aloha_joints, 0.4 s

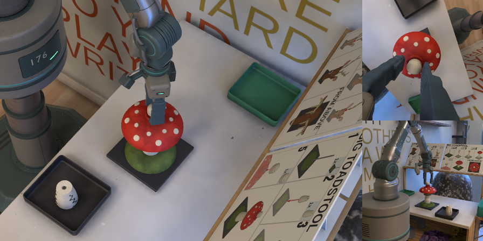R joints -2 31 110 1 39 -50, 540 23 215, 0 1 -100, -78 62 1, 42. Torso joints 318. Camera 997 -574 1317, -29 46 -84, 77 63 8
[-0.042, 0.540, 1.925, 0.011, 0.676, -0.866, 0.46, 0.318]

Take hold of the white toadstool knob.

[-0.009, 0.536, 1.936, 0.004, 0.669, -1.871, 0.46, 0.318]
